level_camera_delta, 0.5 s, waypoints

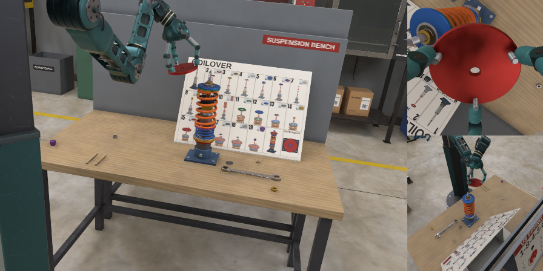R -56 299 1447, 26 96 9, -96 25 13, 98, tips 0 -57 153, 50 29 152, -49 28 152. Base. Camera 692, 3 37 93, 100 -9 0

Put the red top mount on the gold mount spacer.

R583470522493508520485t500517499i484481498m516482498 B500500500
